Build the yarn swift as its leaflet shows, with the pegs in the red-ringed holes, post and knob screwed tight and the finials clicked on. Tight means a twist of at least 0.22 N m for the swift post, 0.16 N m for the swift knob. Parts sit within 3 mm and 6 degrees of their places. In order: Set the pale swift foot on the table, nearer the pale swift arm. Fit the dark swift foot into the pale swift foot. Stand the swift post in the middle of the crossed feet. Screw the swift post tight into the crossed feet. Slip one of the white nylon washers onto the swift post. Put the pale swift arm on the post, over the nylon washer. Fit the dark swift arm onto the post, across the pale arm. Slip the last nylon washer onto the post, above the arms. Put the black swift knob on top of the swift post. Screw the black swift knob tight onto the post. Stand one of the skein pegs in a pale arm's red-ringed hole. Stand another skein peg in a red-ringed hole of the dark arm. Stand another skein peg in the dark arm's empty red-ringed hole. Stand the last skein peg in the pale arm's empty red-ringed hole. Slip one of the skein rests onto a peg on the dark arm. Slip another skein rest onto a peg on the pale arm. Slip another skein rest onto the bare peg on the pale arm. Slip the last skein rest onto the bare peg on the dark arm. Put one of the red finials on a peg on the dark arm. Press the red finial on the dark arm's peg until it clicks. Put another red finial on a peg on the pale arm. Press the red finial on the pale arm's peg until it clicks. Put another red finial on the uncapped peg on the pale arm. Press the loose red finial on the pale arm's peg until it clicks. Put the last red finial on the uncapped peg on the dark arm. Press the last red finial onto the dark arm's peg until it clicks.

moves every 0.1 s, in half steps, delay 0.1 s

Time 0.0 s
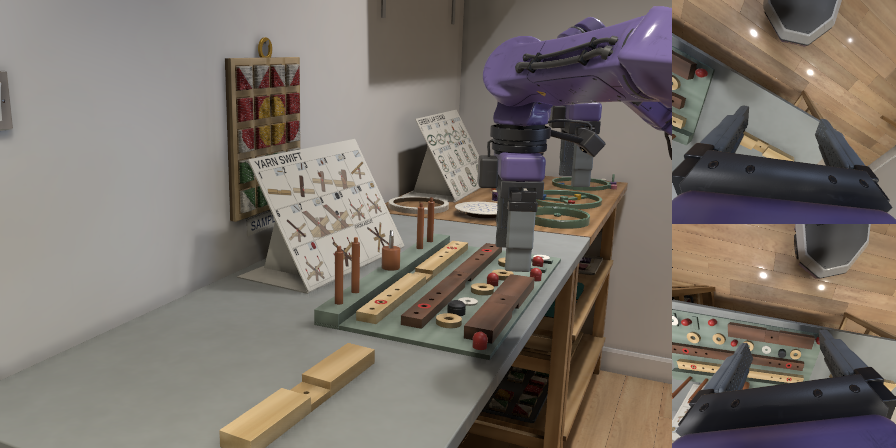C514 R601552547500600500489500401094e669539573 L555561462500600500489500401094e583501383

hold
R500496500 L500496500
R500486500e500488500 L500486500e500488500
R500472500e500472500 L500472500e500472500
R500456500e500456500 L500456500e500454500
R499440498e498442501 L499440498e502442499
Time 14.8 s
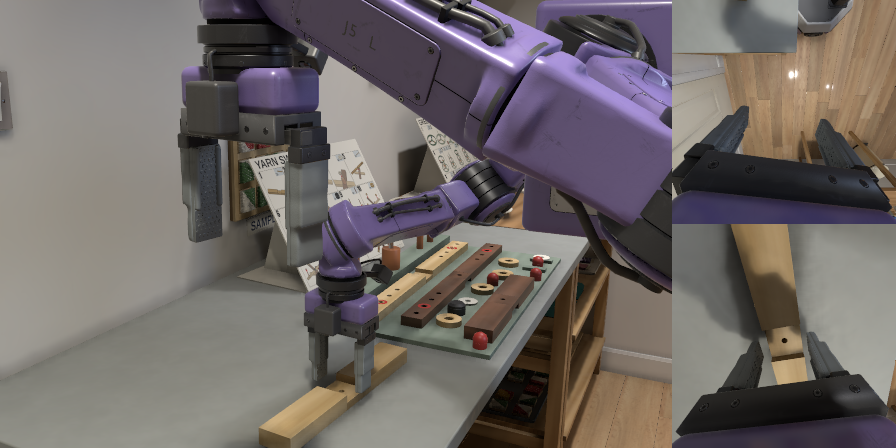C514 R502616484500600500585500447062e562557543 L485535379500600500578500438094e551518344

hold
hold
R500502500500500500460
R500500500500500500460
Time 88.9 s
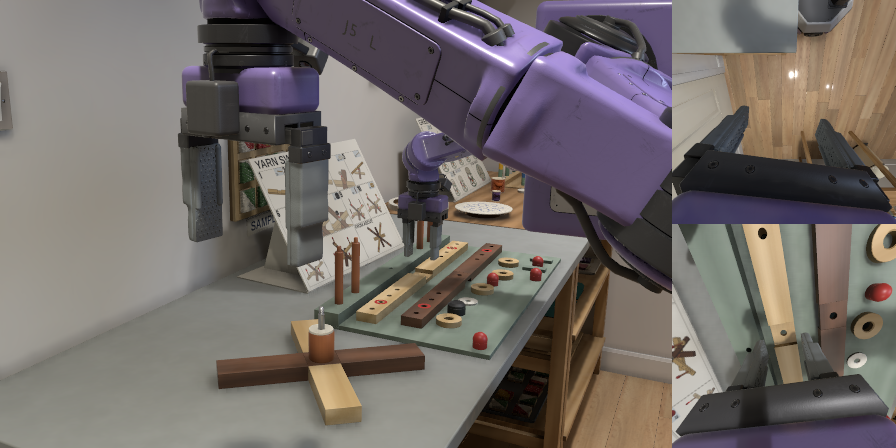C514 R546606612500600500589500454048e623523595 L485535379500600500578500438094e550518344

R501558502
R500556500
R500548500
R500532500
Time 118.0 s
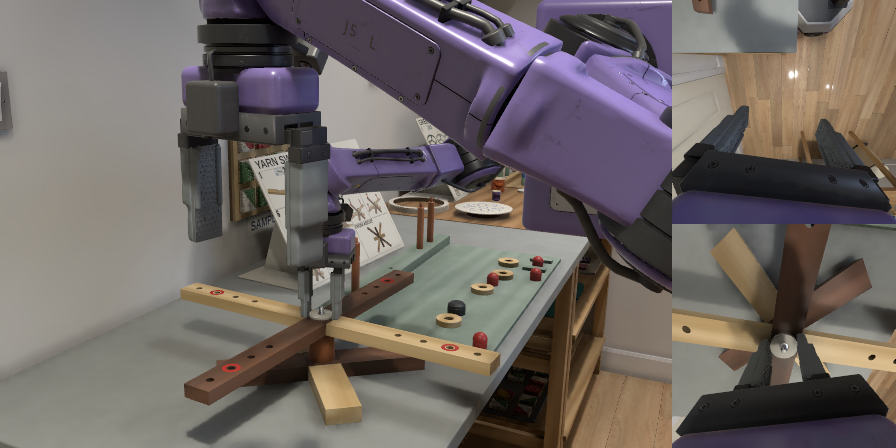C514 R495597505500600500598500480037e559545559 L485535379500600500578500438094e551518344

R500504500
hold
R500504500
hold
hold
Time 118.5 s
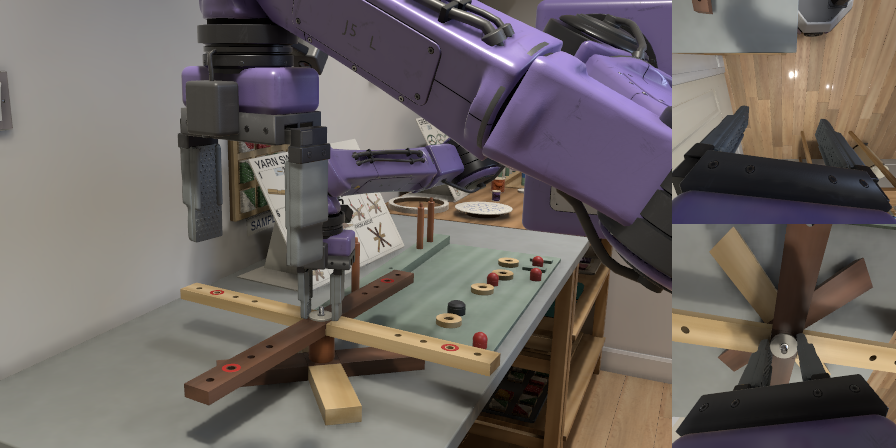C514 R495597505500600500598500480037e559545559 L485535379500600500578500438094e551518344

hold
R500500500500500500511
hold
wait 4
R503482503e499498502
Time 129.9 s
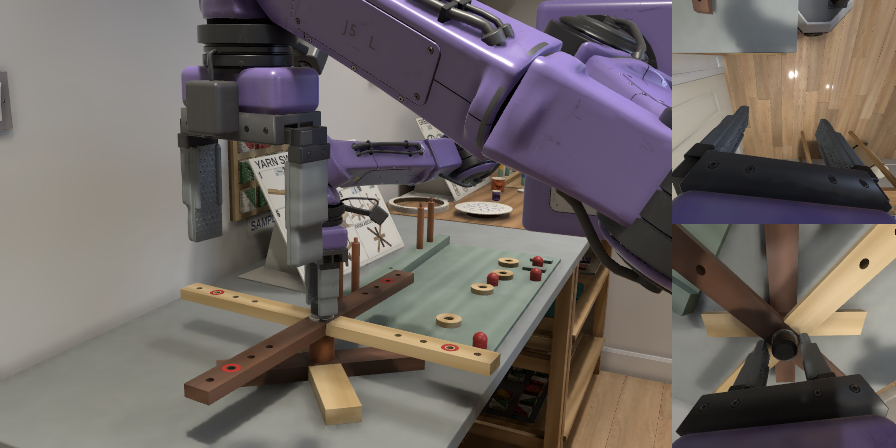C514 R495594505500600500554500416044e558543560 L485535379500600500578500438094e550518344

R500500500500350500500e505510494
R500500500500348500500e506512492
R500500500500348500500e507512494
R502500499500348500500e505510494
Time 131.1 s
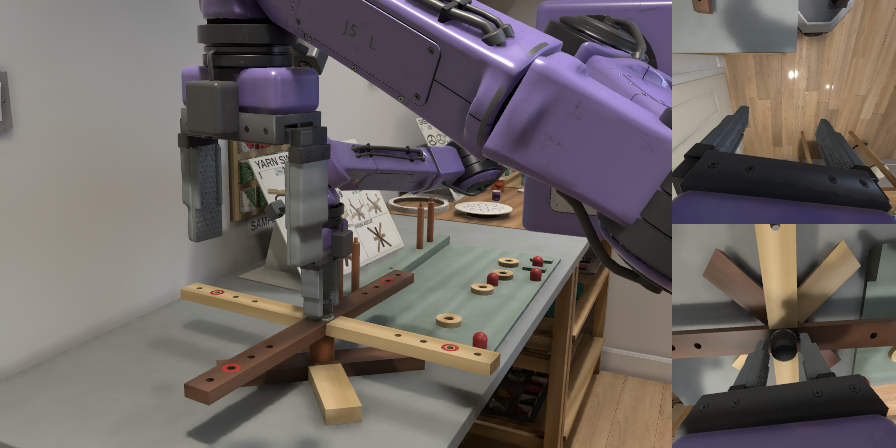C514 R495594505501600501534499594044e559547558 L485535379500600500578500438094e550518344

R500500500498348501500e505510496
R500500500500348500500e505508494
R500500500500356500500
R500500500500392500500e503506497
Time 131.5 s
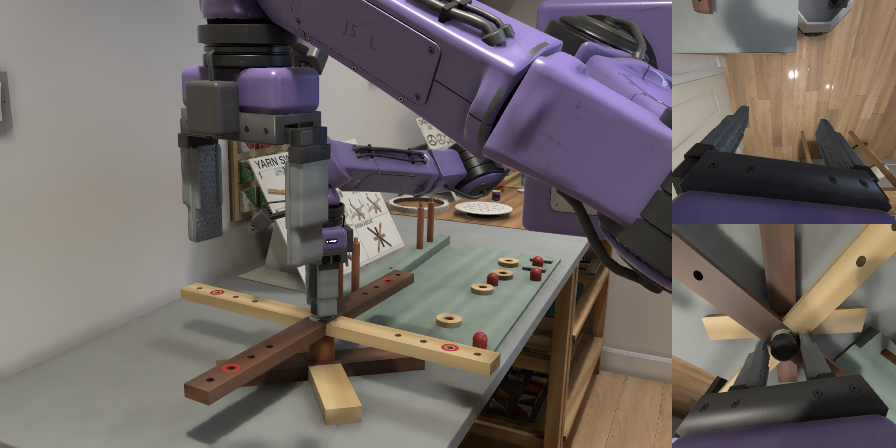C514 R495594505500600500458500591044e560548557 L485535379500600500578500438094e550518344

R501500502500434500500
hold
R500500500500490500460
R500500500500496500460
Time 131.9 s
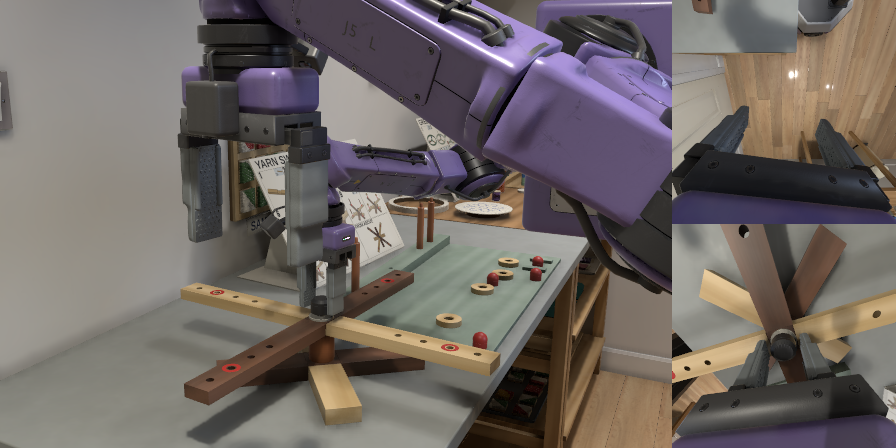C514 R495594505500600500422500562044e560549557 L485535379500600500578500438094e550518344

R500500500500500500467
hold
R500500500500508500500
R500502500500546500500e501498502
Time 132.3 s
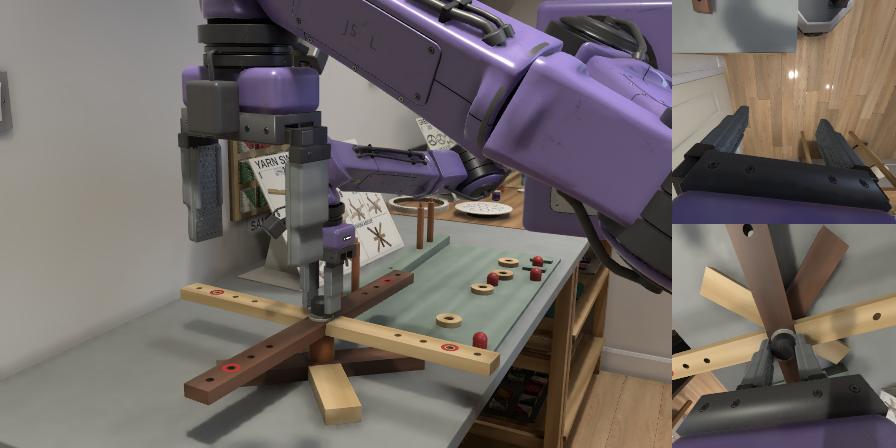C514 R495594505500600500421500561033e560549557 L485535379500600500578500438094e550518344

R500502500500592500500e501498502
R500502500500630500500e499496502
R500502500500650500500e499494504
R500502500500658500500e497494505
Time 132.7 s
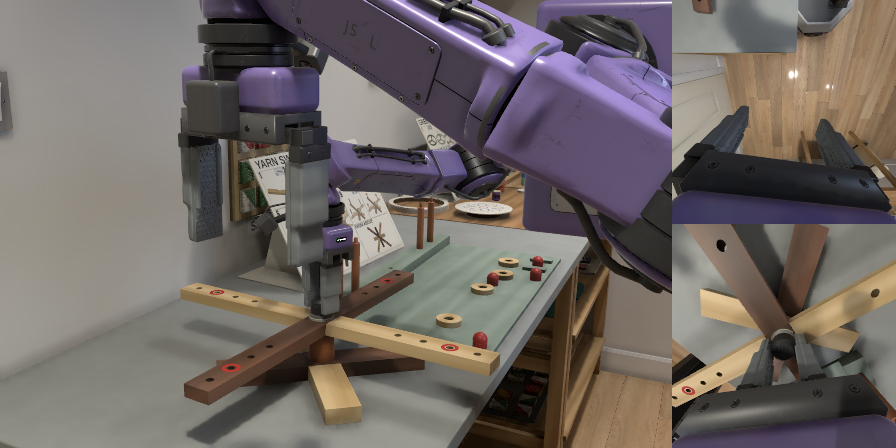C514 R495594505500600500454500589033e560548557 L485535379500600500578500438094e550518344

R500502500500662500500e497494505
R500502500500664500500e497494505
R500502500500664500500e497492505
R500502500500664500500e497492505
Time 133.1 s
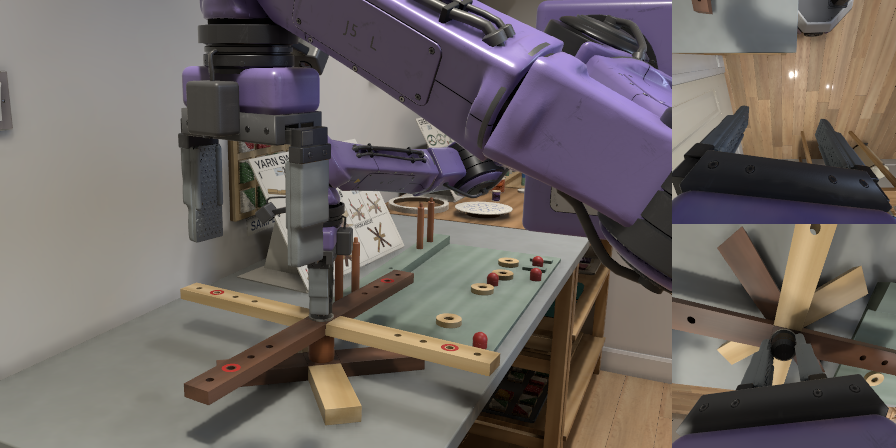C514 R495594505500600500534500594033e560547558 L485535379500600500578500438094e550518344

R500502500500662500500e497492505
R501502502500662500500e497492505
R501502502500662500500e495492506
R501502502500664500500e495490506
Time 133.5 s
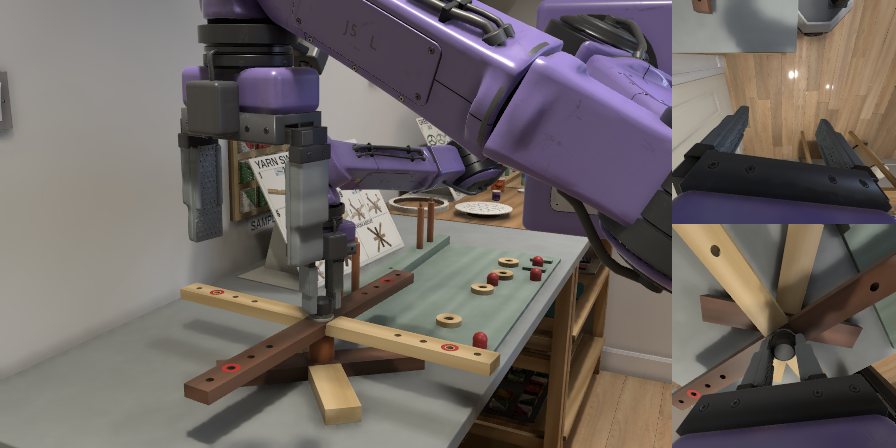C514 R495594505500600500592500538033e559546559 L485535379500600500578500438094e551518344

R501502502500664500500e495490506
R501502502500664500500e495490506
R501502502500664500500e495490506
R501502502500664500500e495490506
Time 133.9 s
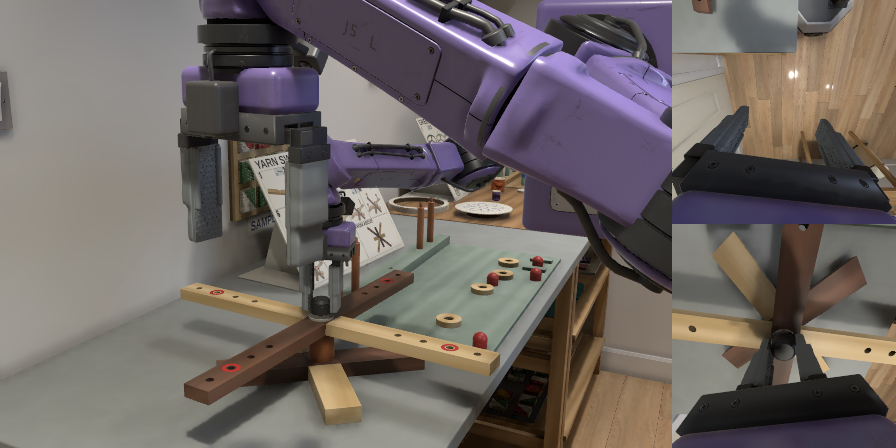C514 R495594505500600500590500457033e559544560 L485535379500600500578500438094e551518344

R501502502500664500500e495490506
R500502500500662500500e495490506
R500502500500662500500e495490506
R500502500500662500500e495490506
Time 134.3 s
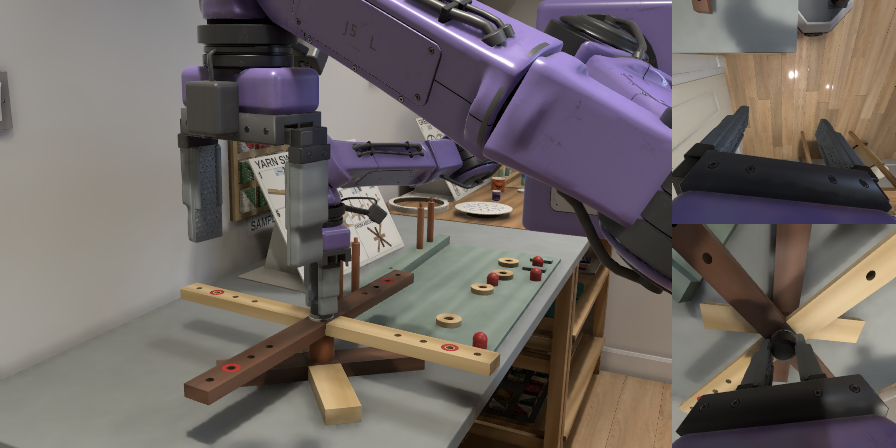C514 R495594505500600500529500404033e558543561 L485535379500600500578500438094e550518344

R500502500500664500500e497490505
R500502500500664500500
R500502500500664500500e497488505
R500502500500664500500e495488506
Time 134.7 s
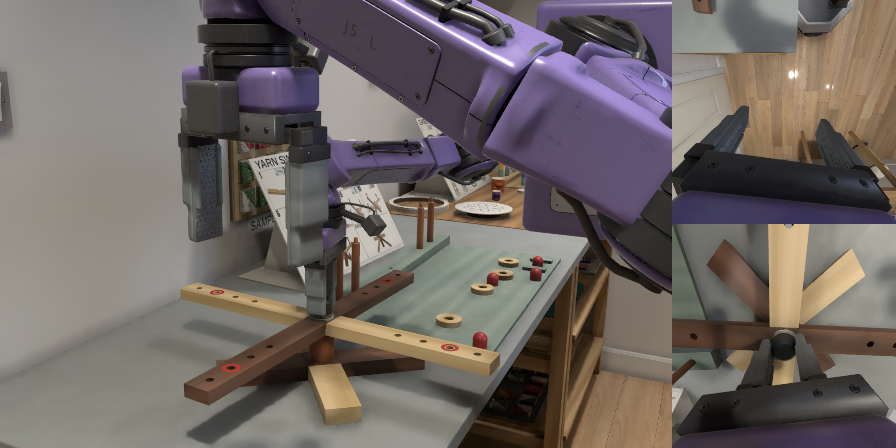C514 R495594505500600500448500414033e557540561 L485535379500600500578500438094e550518344

R500502500500656500500
R500502500500616500500e499494504
R500502500500572500500
hold
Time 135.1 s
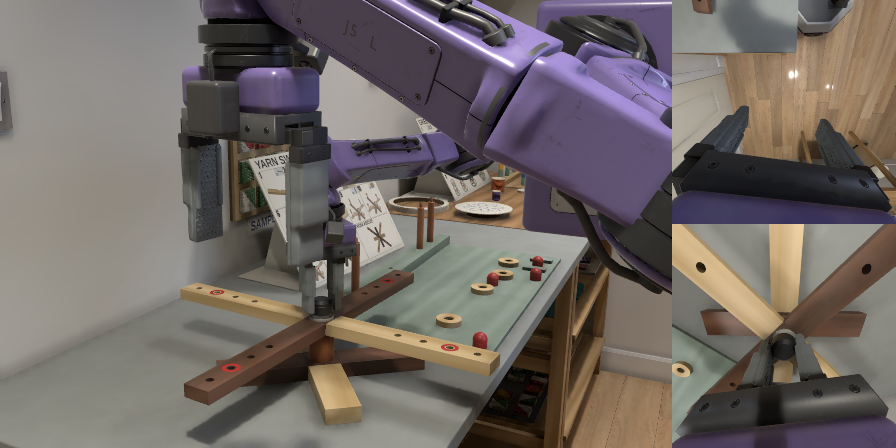C514 R495594505500600500404500472033e556539562 L485535379500600500578500438094e550518344

hold
hold
hold
hold
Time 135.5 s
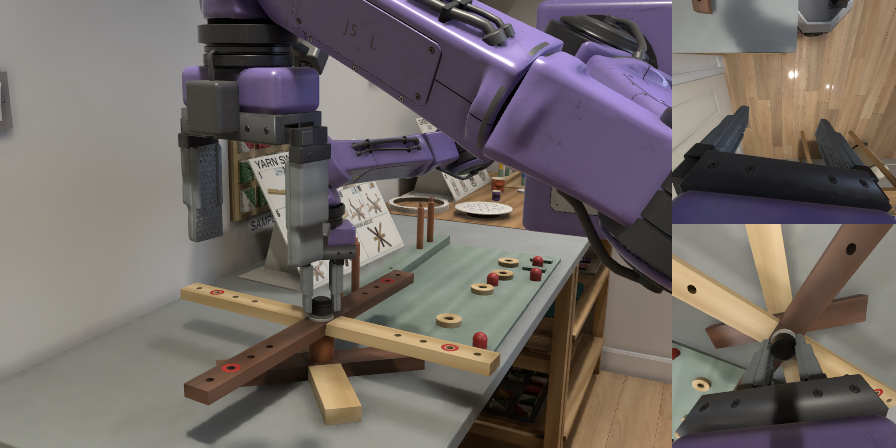C514 R495594505500600500402500481033e556539562 L485535379500600500578500438094e550518344

R500502500500498500512
hold
R500500500
hold
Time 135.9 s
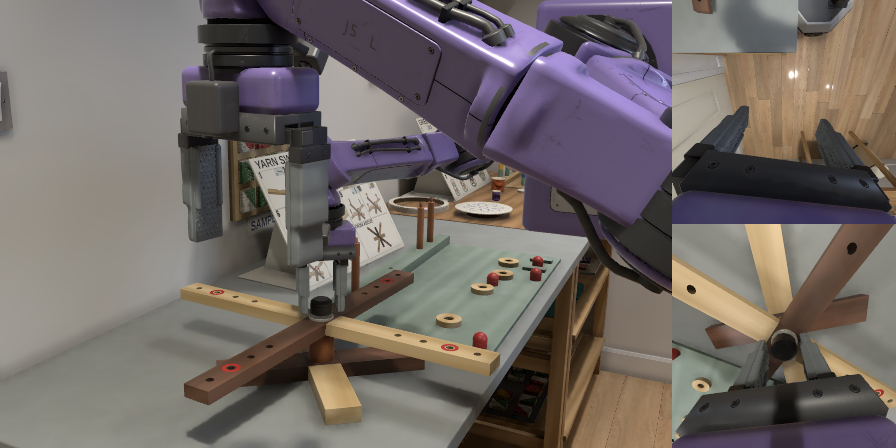C514 R495595505500600500402500481045e557539562 L485535379500600500578500438094e550518344

R500498500500492500500
R500498500500454500500e502504499
R500500500500408500500e504508499
R500500500500370500500e505512496
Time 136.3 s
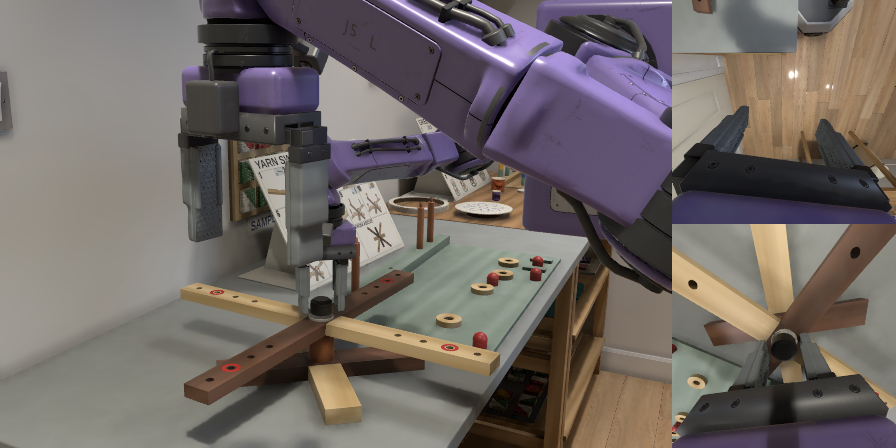C514 R495594505500600500404500471045e556539562 L485535379500600500578500438094e550518344

R500500500500350500500e507514496
R500500500500342500500e507514494
R500500500500338500500e507514494
R500500500500336500500e505512494
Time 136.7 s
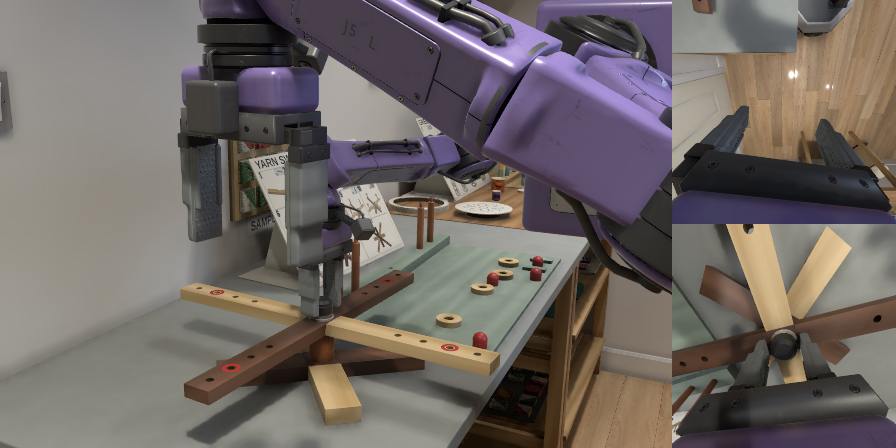C514 R495594505500600500458500409045e557542561 L485535379500600500578500438094e550518344

R500500500500336500500e505510494
R500500500500338500500e505510494
R502500499500338500500e505510494
R501500502500338500500e505512494
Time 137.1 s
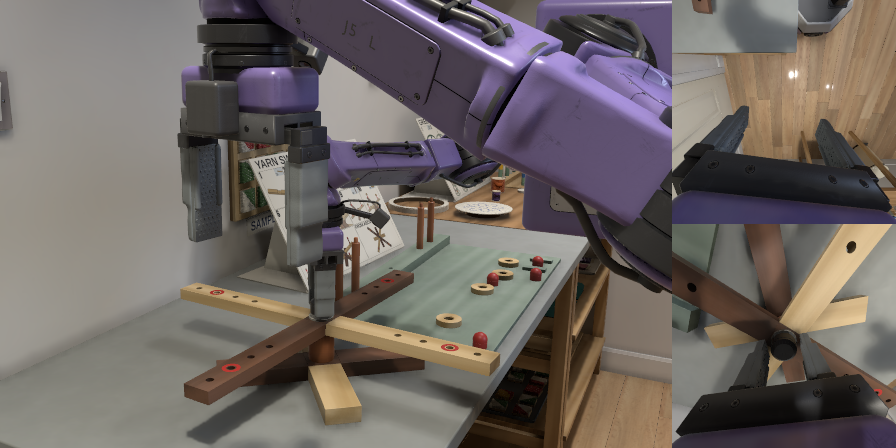C514 R495594505500600500539500408045e558543560 L485535379500600500578500438094e551518344

R501500502500336500500e505512494
R501500502500336500500e502510493
R500500500500336500500e502510493
R500500500500338500500e502510493
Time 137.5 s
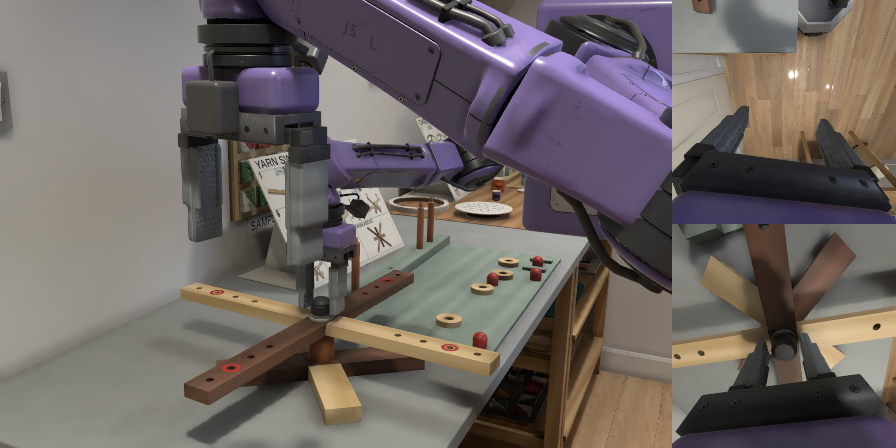C514 R495594505500600499591499458045e559545560 L485535379500600500578500438094e550518344

R500500500500338500500e502510493
R500500500501338502500e504510493
R500500500501336502500e505508494
R502500499500336500500e505508494
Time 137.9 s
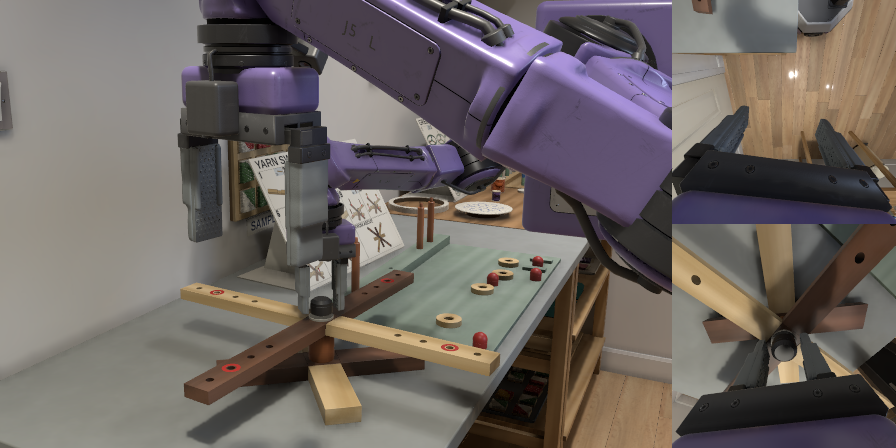C514 R495594505500600500588500548045e559546558 L485535379500600500578500438094e550518344

R502500499500336500500e503508495
R500500500500338500500e503508495
R500500500500338500500e505508494
R500500500500338500500e505508494
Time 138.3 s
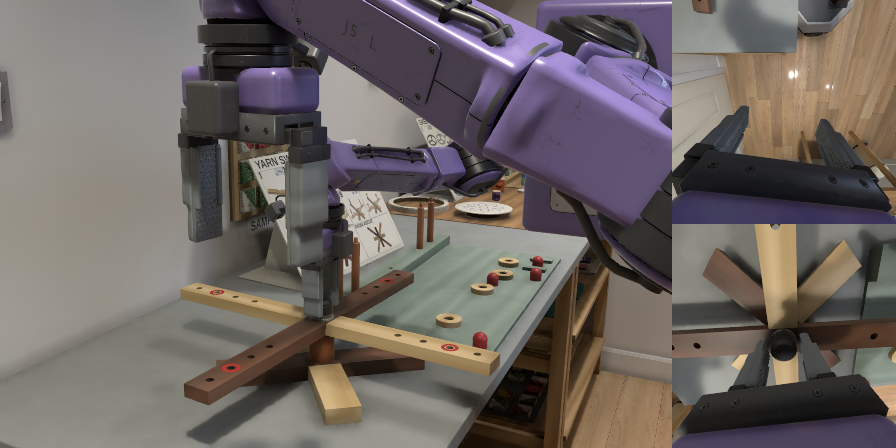C514 R495594505500600500523500597045e560547557 L485535379500600500578500438094e550518344

R500500500500338500500e505508494
R501500502500338500500e505508496
R501500502500344500500e505508496
R501500502500382500500
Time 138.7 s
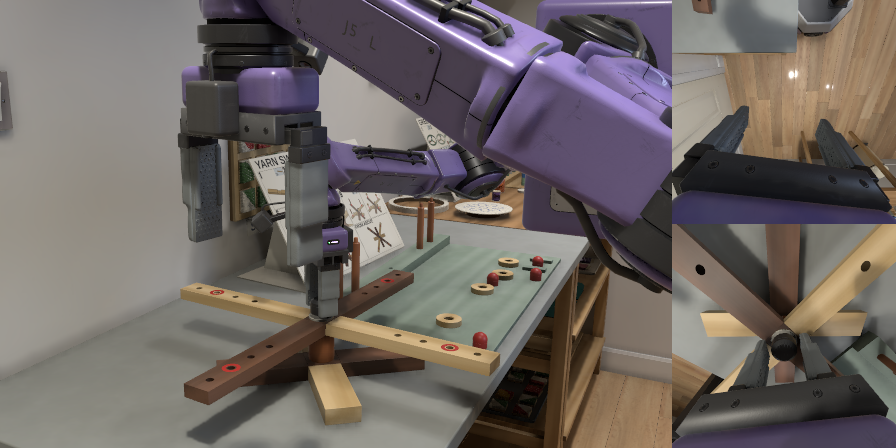C514 R495594505500600500444500583045e560549557 L485535379500600500578500438094e550518344

R500500500
hold
R500500500500488500460
R500500500500496500460
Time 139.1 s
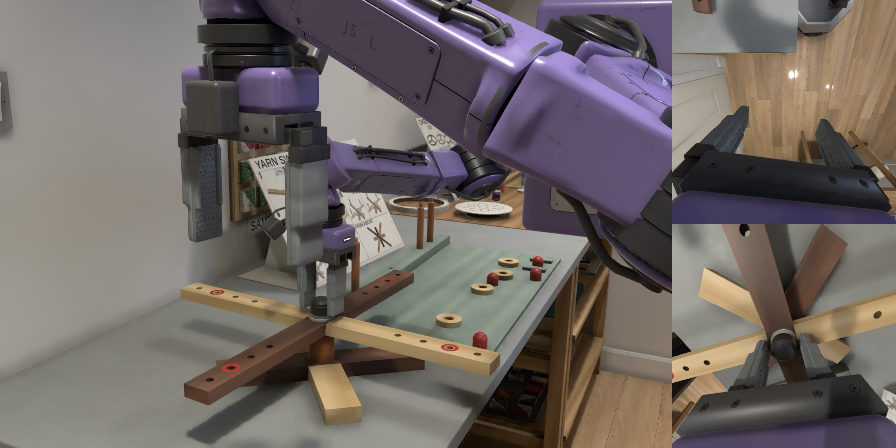C514 R495594505500600501422500562044e560549556 L485535379500600500578500438094e551518344

R500500500500500500467
hold
R500500500500508500500
R500500500500546500500e501500502
R500500500500592500500e501500502
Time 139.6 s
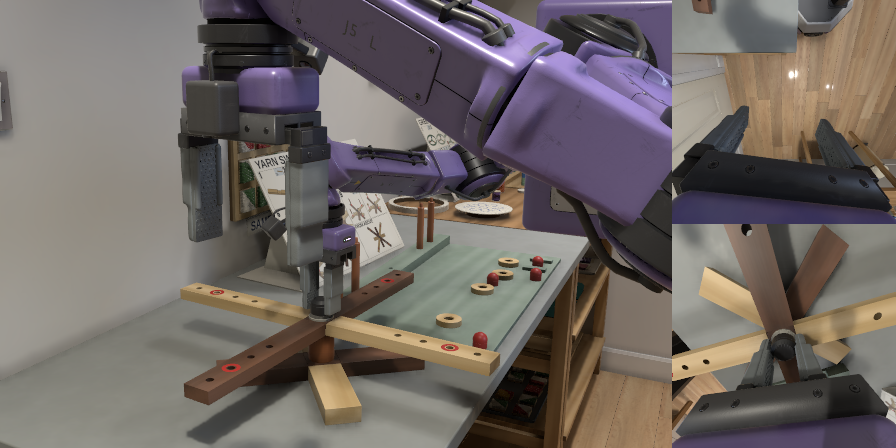C514 R495594505500600501422500563032e560549557 L485535379500600500578500438094e551518344

R500502500500630500500
R500502500500650500500e499496504
R500502500500658500500e499494504
R500502500500662500500e499496504
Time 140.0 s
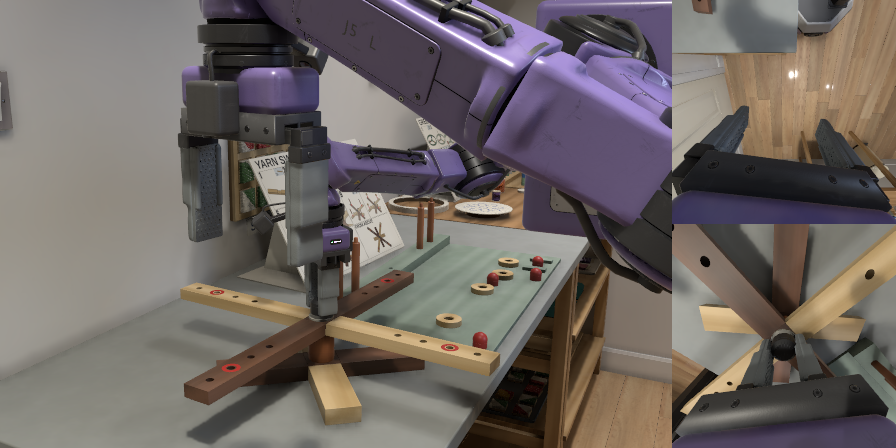C514 R495594505500600500463500593032e560548557 L485535379500600500578500438094e550518344

R500502500500664500500e499494504
R500502500500664500500e497494505
R500502500500664500500e497494505
R500502500500662500500e497494505
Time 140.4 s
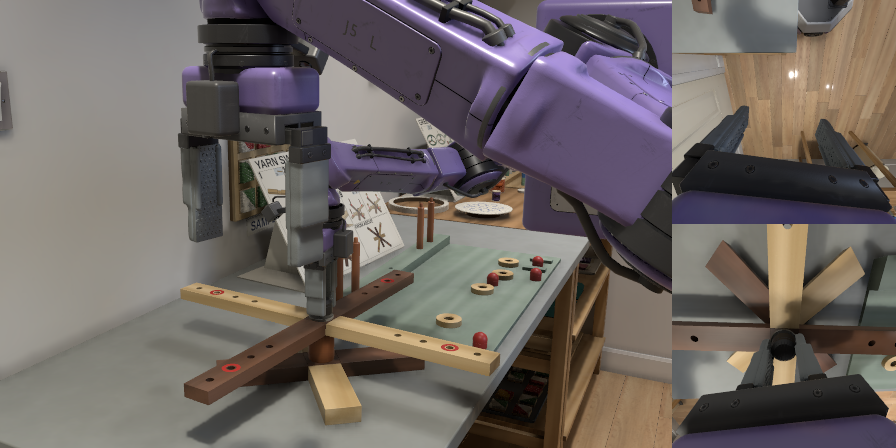C514 R495595505501600500553500585032e559547558 L485535379500600500578500438094e550518344

R501502502500662500500e498492507
R501502502500662500500e497492505
R501502502500664500500e497492505
R501502502500664500500e497492505
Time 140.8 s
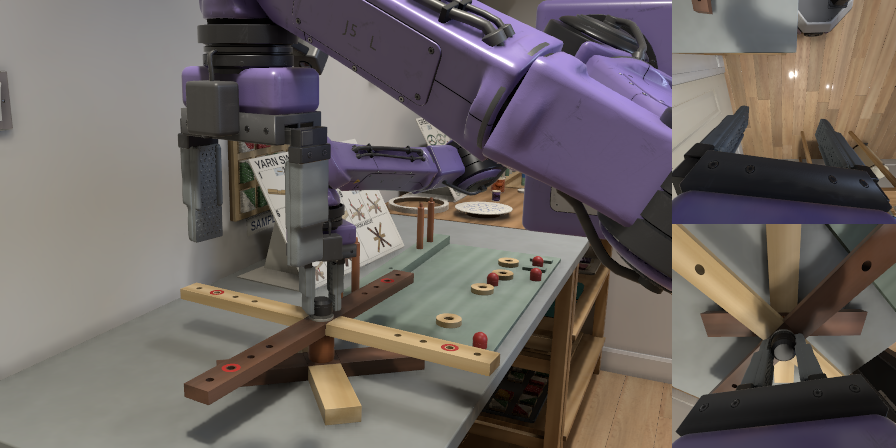C514 R495595505500600500598500518032e559546559 L485535379500600500578500438094e551518344

R501502502500664500500e495492506
R501502502500664500500e495490506
R501502502500662500500e495490506
R501502502500662500500e495490506
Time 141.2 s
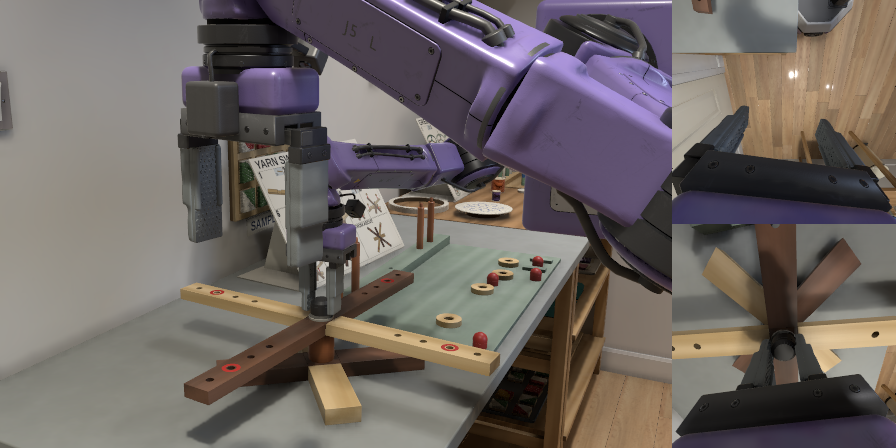C514 R495595505500600499585500447032e559545559 L485535379500600500578500438094e551518344

R501502502500662500500e495490506
R501502502500664500500e495490506
R501502502500664500500e495490504
R501502502500664500500e495490504
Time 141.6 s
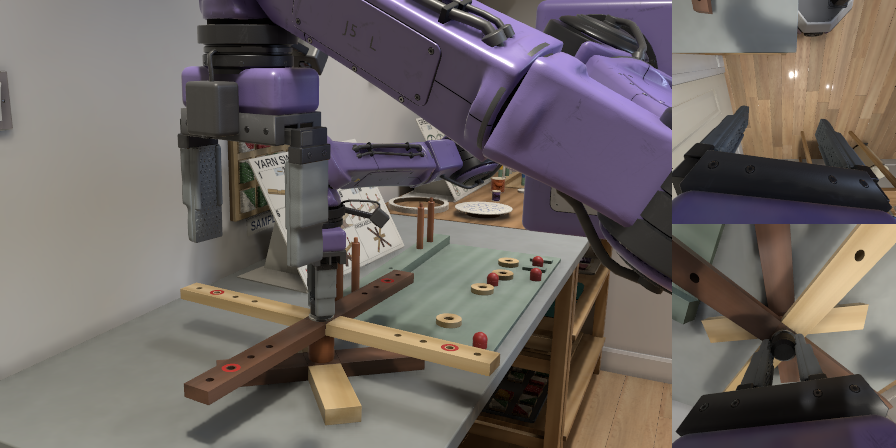C514 R495595505500600500508500400032e558543561 L485535379500600500578500438094e550518344

R500502500500664500500e495490504
R500502500500664500500e495490504
R500502500500664500500e495488504
R500502500500656500500e495488506
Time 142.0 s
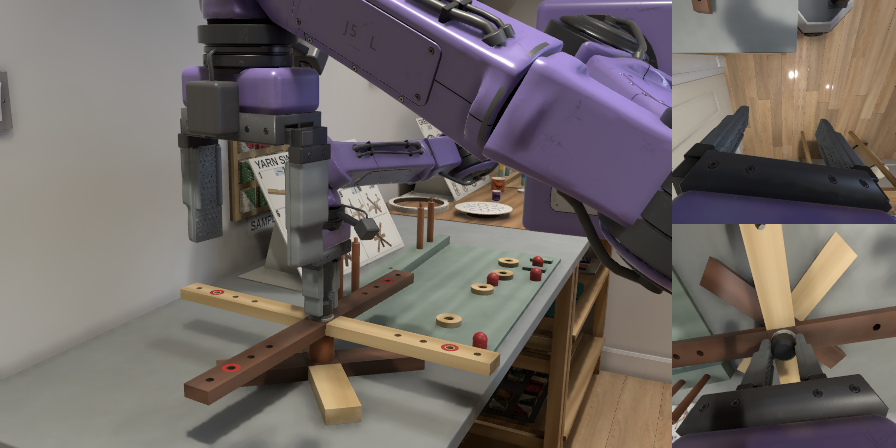C514 R495595505499600500431500427032e557541561 L485535379500600500578500438094e550518344

R500502500500616500500
R500502500500570500500
R500502500500532500500
hold
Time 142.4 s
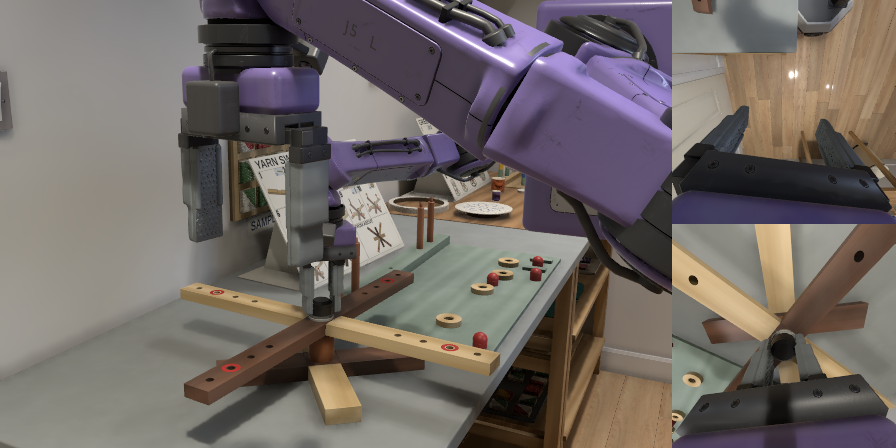C514 R495595505500600500403500475032e557540562 L485535379500600500578500438094e550518344

hold
hold
hold
R500502500500500500512
